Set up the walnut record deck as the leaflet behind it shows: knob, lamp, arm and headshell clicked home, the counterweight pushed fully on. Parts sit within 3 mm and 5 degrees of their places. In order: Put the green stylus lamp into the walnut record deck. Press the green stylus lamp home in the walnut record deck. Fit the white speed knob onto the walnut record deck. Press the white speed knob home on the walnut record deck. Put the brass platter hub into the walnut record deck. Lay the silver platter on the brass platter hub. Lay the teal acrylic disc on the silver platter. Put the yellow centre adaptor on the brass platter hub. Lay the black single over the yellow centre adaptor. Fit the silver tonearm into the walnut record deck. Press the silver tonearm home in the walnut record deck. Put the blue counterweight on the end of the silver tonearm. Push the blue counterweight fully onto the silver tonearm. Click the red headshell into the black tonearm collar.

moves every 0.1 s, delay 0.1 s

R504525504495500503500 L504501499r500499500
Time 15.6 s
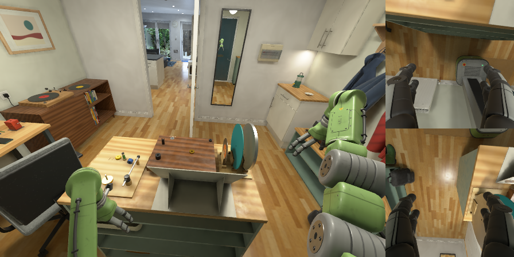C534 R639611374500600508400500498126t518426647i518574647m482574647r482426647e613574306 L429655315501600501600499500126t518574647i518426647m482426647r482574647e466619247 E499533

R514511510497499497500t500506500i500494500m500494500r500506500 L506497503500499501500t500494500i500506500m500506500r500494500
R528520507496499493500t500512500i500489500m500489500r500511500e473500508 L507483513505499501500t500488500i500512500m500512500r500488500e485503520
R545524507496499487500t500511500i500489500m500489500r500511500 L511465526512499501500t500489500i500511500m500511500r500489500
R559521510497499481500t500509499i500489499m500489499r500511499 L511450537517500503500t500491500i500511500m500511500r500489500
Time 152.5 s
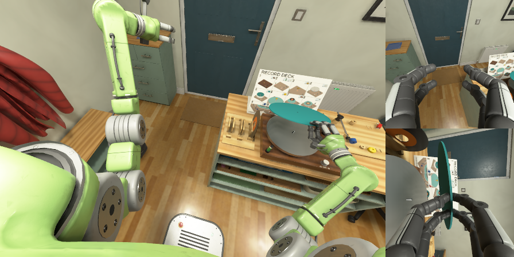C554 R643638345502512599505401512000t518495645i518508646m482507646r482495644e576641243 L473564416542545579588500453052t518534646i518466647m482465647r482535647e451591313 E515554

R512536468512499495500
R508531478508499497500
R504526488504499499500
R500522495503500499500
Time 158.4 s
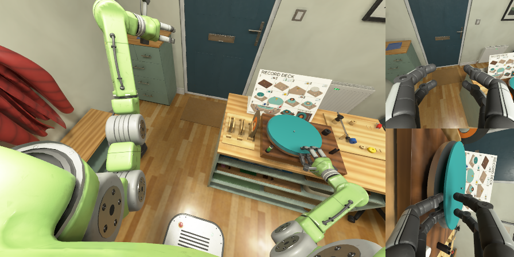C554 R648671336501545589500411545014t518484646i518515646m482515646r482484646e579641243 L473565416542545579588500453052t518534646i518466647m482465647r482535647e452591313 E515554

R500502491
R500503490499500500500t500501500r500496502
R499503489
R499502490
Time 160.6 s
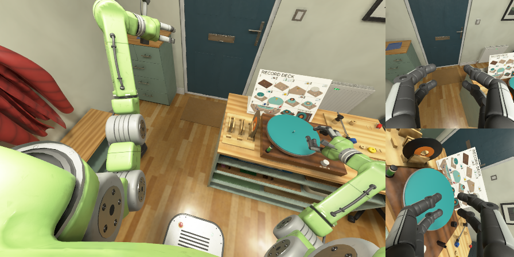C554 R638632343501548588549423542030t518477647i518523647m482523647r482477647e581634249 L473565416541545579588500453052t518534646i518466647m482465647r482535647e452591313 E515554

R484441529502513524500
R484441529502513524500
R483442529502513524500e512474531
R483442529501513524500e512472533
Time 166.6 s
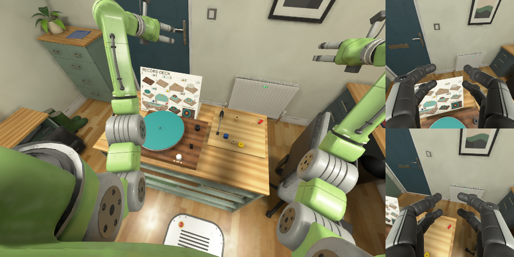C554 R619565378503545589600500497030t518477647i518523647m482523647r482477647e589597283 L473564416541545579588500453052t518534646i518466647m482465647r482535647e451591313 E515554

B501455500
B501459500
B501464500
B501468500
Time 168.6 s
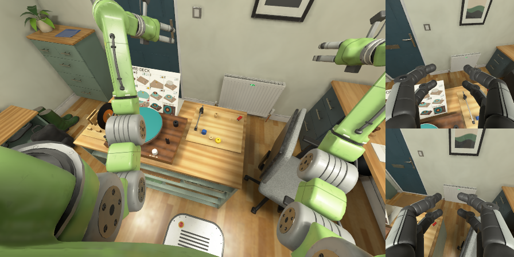C554 R619565378503545589600500496030t518477647i518523647m482523647r482477647e590597282 L473565416542545579588500453052t518534646i518466647m482465647r482535647e452591312 E515554

R500507499e500507501 L500507499e500507501
R500515498e500515501 L500515498e500515501
R500522498e500522500 L500522498e500522500
R500525499e499524500 L500524499e500524500
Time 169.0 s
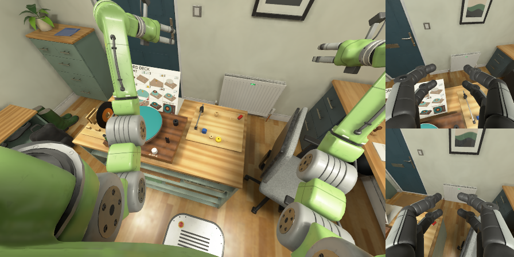C554 R619566378503545589600500496030t518477647i518523647m482523647r482477647e590597282 L473566416542545579588500453052t518534646i518466647m482465647r482535647e452592312 E515554

R500524499e500523500 L500523499e501523501
R499521499e500522501 L499521499e500522501
R499520498e500522501 L499521498e500522501
R499521498e500522501 L499521498e500522501
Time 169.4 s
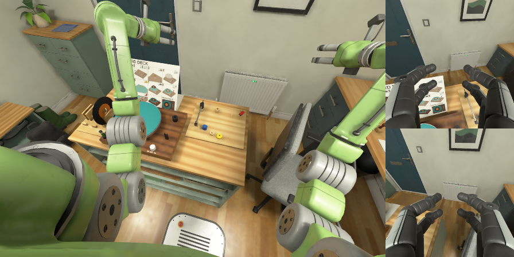C554 R619566378503545589600500496030t518477647i518523647m482523647r482477647e590598282 L473566416542545579588500453052t518534646i518466647m482465647r482535647e452592312 E515554

R500520498e500521501 L500520498e500521501
R500517499e501518502 L500517499e500518502
R500510499e501512503 L500511499e500513504
R499503499
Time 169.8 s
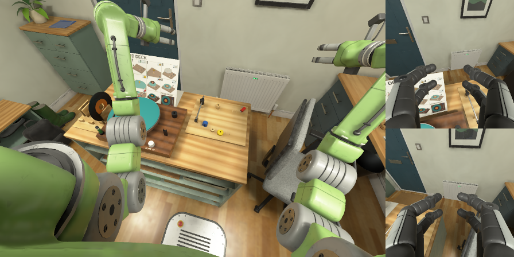C554 R620565378503545589600500496030t518477647i518523647m482523647r482477647e590597282 L473565416542545579588500453052t518534646i518466647m482465647r482535647e452592312 E515554

hold
hold
hold
hold
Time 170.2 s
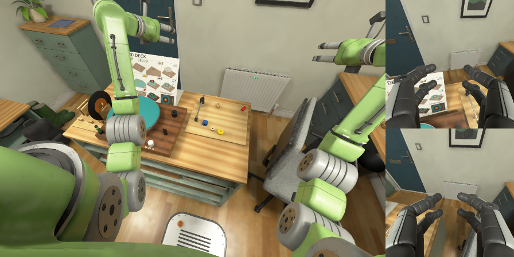C554 R619565378503545589600500496030t518477647i518523647m482523647r482477647e590597282 L473565416542545579588500453052t518534646i518466647m482465647r482535647e452592313 E515554

L508510494499503502500
L517522488497505504500
L526534482495508506500
L533542478494510507500
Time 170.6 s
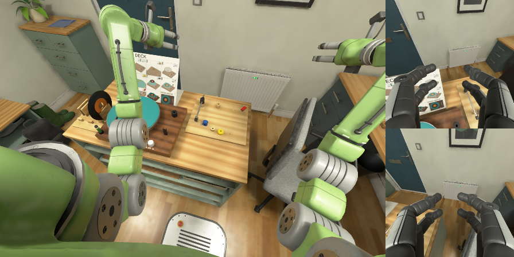C554 R619565378503545589600500496030t518477647i518523647m482523647r482477647e590597282 L482576410545552573584503446052t518534646i518466647m482465647r482535647e454596309 E515554

L536546476493512508500
L536547476493512509500
L536548476493512509500
L536548476492512508500
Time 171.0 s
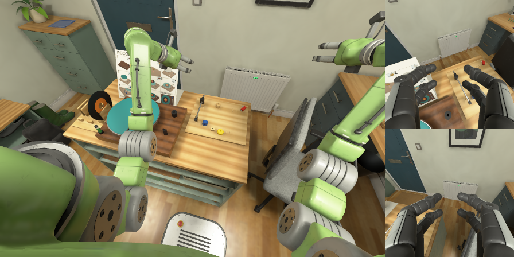C554 R619565378503545589600500496030t518477647i518523647m482523647r482477647e590597283 L495595401548563561574507433052t518534646i518466647m482465647r482535647e460603303 E515554

L537548476492513508500
L536547476493513509500
L536548476493512509500
L536547476493512508500e515512495
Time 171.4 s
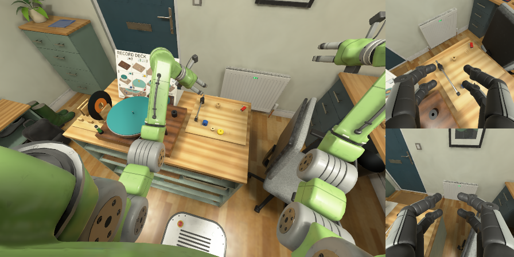C554 R619565378503545589600500496030t518477647i518523647m482523647r482477647e590597282 L512616391549575544560508420052t518534646i518466647m482465647r482535647e466609298 E515554

Re501501501 L537547476492512508500e516512498
L536547477493512509500
L536547477493512509500
L536547476493512508500
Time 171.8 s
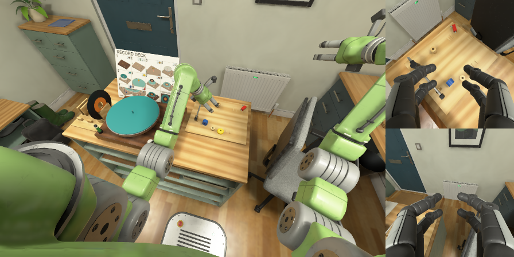C554 R619564378503545589600500496030t518477647i518523647m482523647r482477647e590596283 L528636381544585527543506410052t518534646i518466647m482465647r482535647e473612297 E515554

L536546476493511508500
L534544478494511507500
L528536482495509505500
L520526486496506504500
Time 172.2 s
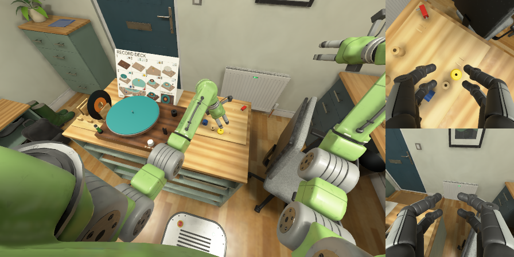C554 R619564378503545589600500496030t518477647i518523647m482523647r482477647e590596283 L542655371538592512528501404052t518534646i518466647m482465647r482535647e481613298 E515554

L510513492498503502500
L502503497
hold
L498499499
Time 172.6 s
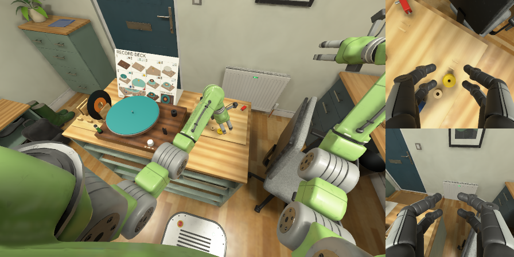C554 R619564378503545589600500496030t518477647i518523647m482523647r482477647e590596283 L545658369536593509526500403052t518534646i518466647m482465647r482535647e483613298 E515554

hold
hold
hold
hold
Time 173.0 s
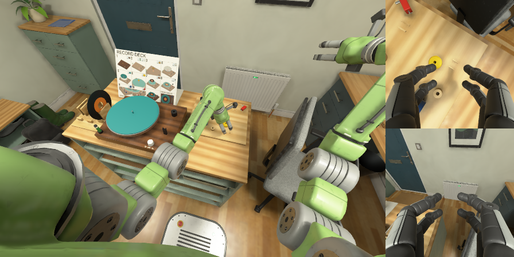C554 R619564378503545589600500496030t518477647i518523647m482523647r482477647e590596283 L545659369536593510526500403052t518534646i518466647m482465647r482535647e483614298 E515554

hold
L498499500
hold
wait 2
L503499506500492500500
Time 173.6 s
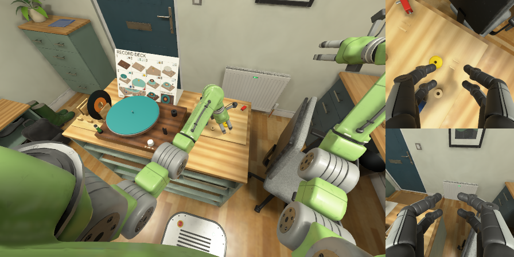C554 R619564378503545589600500496030t518477647i518523647m482523647r482477647e590596283 L545658370536593509526500403052t518534646i518466647m482465647r482535647e483613298 E515554

L508499515500483500500
L512499522501476500500
L514499525501472500500
L513499523501474500500
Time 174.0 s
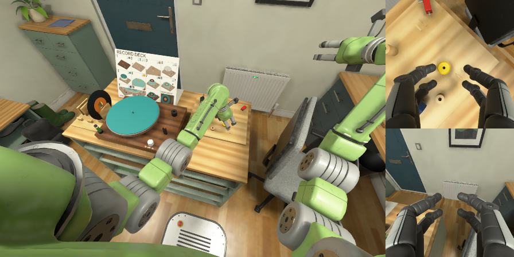C554 R619564378503545589600500496030t518477647i518523647m482523647r482477647e590596283 L550659379531593520555500417052t518534646i518466647m482465647r482535647e488610301 E515554

L510498518501480500500
L505498509501489500500
L501498502
L498500499500499500500
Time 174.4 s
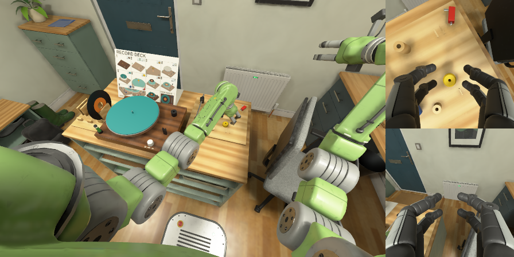C554 R619564378503545589600500496030t518477647i518523647m482523647r482477647e589596282 L552659384526593526570500428052t518534646i518466647m482465647r482535647e491607304 E515554

L498499499
hold
hold
hold
L499507499
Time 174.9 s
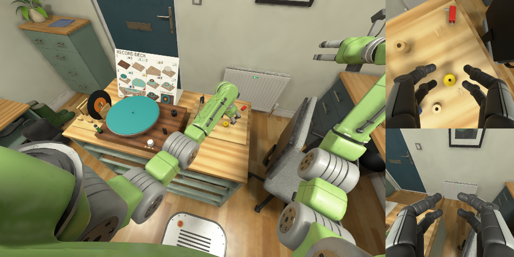C554 R619564378503545589600500496030t518477647i518523647m482523647r482477647e590596283 L552659384526593526570500429052t518534646i518466647m482465647r482535647e491607304 E515554

L499515499
L499517499501500499500
L499513499
L498512499
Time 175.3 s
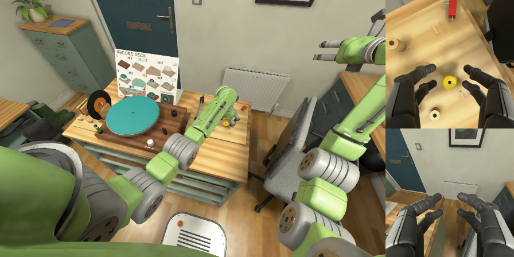C554 R619564378503545589600500496030t518477647i518523647m482523647r482477647e590596283 L552665384527593527570500429052t518534646i518466647m482465647r482535647e491609303 E515554

L499511499
L499507499
hold
L498500499t500498500i500503500m500503500r500497500
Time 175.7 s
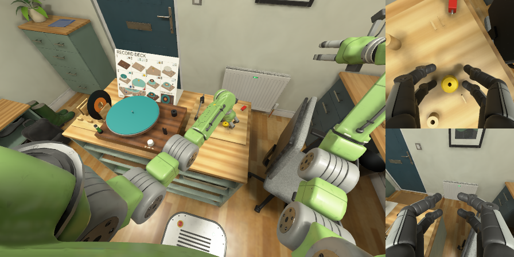C554 R619564378503545589600500496030t518477647i518523647m482523647r482477647e590596283 L553668384527592527570500429052t518534646i518466647m482465647r482534647e491610304 E515554

Lt500492500i500508500m500508500r500492500
Lt500498500i500502500m500502500r500498500
Lt500487497i500520495m500521495r500478495
Lt500470487i500543479m500544479r500455479
Lt500455474i500558458m500558458r500441457
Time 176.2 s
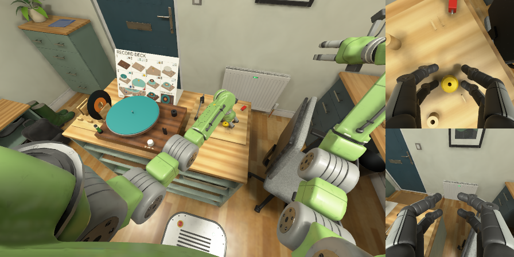C554 R619564378503545589600500496030t518477647i518523647m482523647r482477647e590596283 L552668384527593527570500429029t518524645i518479645m482476645r482524645e491610303 E515554

Lt500464476i500545462m500557454r500443453
Lt500515508i500478511m500500502r500500502
Lt500516508i500477512m500499503r500500503
Lt500516507i500477510
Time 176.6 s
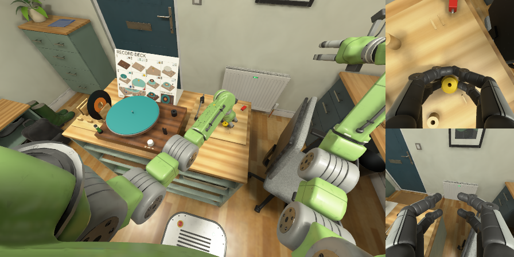C554 R619564378503545589600500496030t518477647i518523647m482523647r482477647e590596283 L552668384527592527570500429001t518512642i518495640m482476646r482524646e491610303 E515554

hold
Lt500502500i500496500m500503500
Li500499500r500498500
L499499499t500499500m500504500
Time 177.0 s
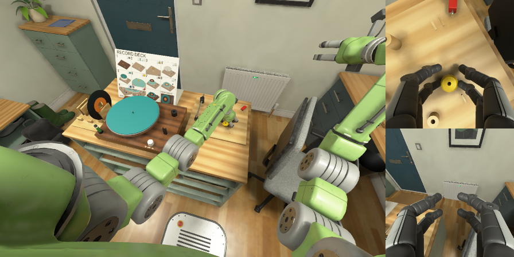C554 R619564378503545589600500496030t518477647i518523647m482523647r482477647e590596283 L552668384527592527570500429032t518524646i518476646m482475647r482524647e491610304 E515554

L497488499500499500500r500497499
L492475499t500499500i500501500m500505499
L474468500500499500500r500496499
L455469501499498500500m500505498
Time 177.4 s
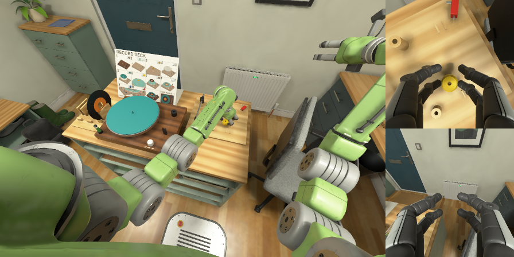C554 R619564378503545589600500497030t518477647i518523647m482523647r482477647e589596282 L547660384526593527571501430030t518523646i518477646m482475648r482525647e488609302 E515554

L443474501499497500500m500505498r500495499
L439478501500496500500m500505498
L437482502500496500500m500506498r500494498
L437483502499496500500
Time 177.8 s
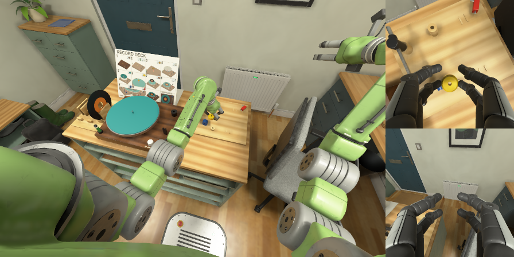C554 R619564378503545589600500497030t518477647i518523647m482523647r482477647e590596283 L523650385526592529575500434030t518523646i518477646m482476647r482525647e476611298 E515554

L437484502499496501500r500493498
L436485501499497501500
L436486501499497501500r500493498
L436486501499496500500m500507498r500492498
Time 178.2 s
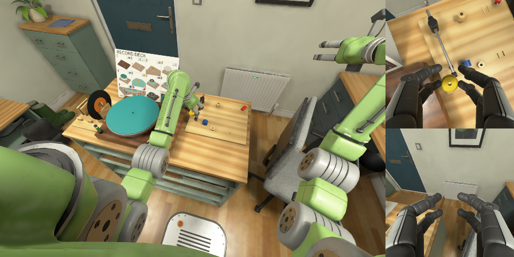C554 R619564378503545589600500497030t518477647i518523647m482523647r482477647e590596283 L496644386524593529578500437030t518523646i518477646m482476647r482525647e466610296 E515554

L436486502500496500500
L436486502500496501500r500492498
L436487501499496501500
L437487501499496501500m500508498r500491498
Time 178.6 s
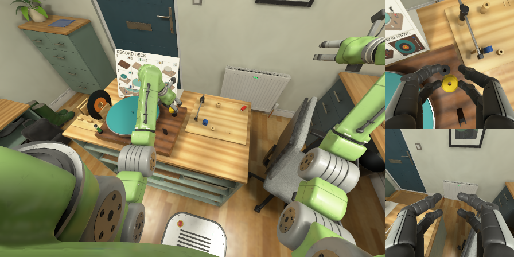C554 R619564378503545589600500497030t518477647i518523647m482523647r482477647e590596283 L469638387522593530581499442030t518523646i518477646m482476647r482524647e456607296 E515554

L438488501500496501500
L437489501500496500500
L436490502500496500500r500490497
L438493501500497501500
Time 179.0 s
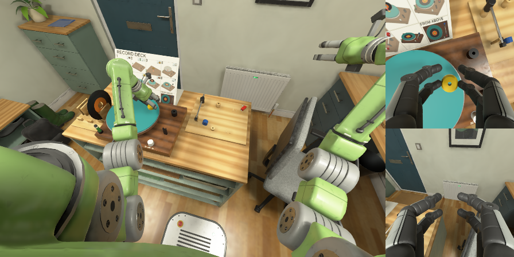C554 R619564378503545589600500497030t518477647i518523647m482523647r482477647e590596283 L439633388520593531585499447030t518523646i518477646m482476647r482524647e446603298 E515554

L444498501500497501500m500509498
L453503500500497501500
L469509500r500490497
L485512499
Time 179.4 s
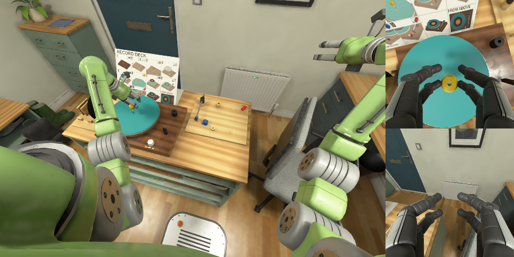C554 R620564378503545589600500497030t518477647i518523647m482523647r482477647e590596283 L422635388519593531586499450030t518523646i518477646m482476647r482524647e438600301 E515554

L495513499m500510497
L499513499r500489497
L501508499500499500500m500511497
hold
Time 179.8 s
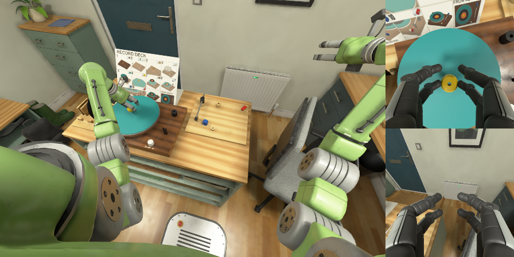C554 R619564378503545589600500496030t518477647i518523647m482523647r482477647e590596283 L421640389519593531587499450030t518523646i518477646m482476647r482524647e437603300 E515554

L500499499
Lm500512497
hold
hold
Lr500488497
hold
L501499498m500513496
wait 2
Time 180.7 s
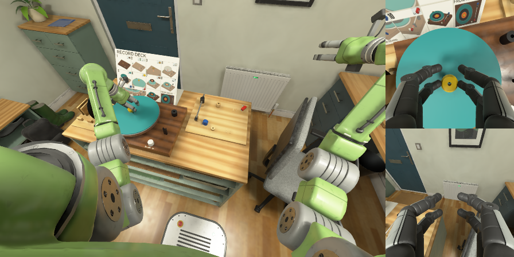C554 R619564378503545589600500496030t518477647i518523647m482523647r482477647e590596283 L421640388519593531587499450030t518523646i518477646m482476647r482524647e438603300 E515554

L501499499r500487497
hold
Lm500513496
hold
Lm500514496r500486496
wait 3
Lr500486495
Lr500485495
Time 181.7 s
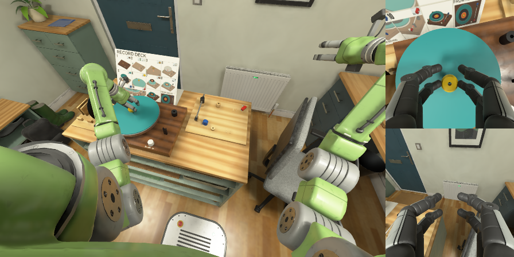C554 R619564378503545589600500496030t518477647i518523647m482523647r482477647e590596283 L421640389519593531587499450030t518523646i518477646m482476647r482524647e438603300 E515554

hold
Lm500515496
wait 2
L499501498502500500500r500485495
L499503498503500499500
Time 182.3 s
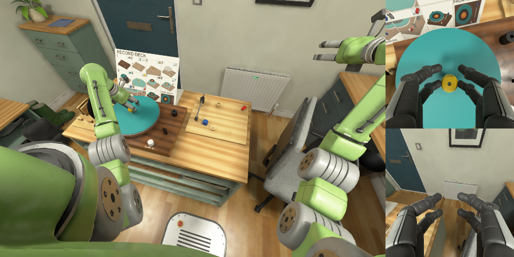C554 R619564378503545589600500496030t518477647i518523647m482523647r482477647e590596283 L421640389519593532587499450030t518523646i518477646m482476647r482524647e438604300 E515554

L500505498m500516496
L500506498
L500510498m500516495r500485495
L500512499
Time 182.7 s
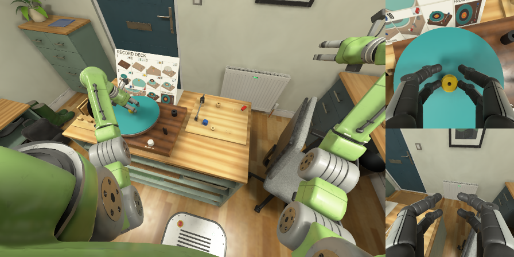C554 R619564378503545589600500496030t518477647i518523647m482523647r482477647e590596283 L421644388519592534587500450030t518523646i518477646m482476647r482523647e438606298 E515554

L501508499
Lm500517494
Lr500484494
hold
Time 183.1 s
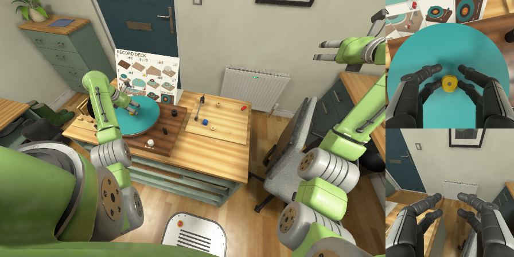C554 R619564378503545589600500496030t518477647i518523647m482523647r482477647e590596283 L421646388520592534587500450030t518523646i518477646m482477647r482524647e438607298 E515554

L500499499
hold
hold
Lt500504500i500495500m500512495r500488495
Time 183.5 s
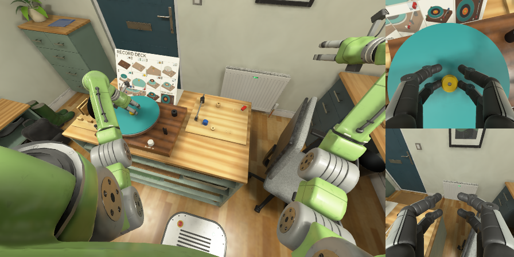C554 R619564378503545589600500496030t518477647i518523647m482523647r482477647e590596283 L421646388520592534587500450030t518523646i518477646m482477647r482524646e438607298 E515554

Lt500508500i500491500m500507496r500493496
Lt500508500m500505496r500495497
Li500495500m500504497r500496498
Lm500503498r500497499
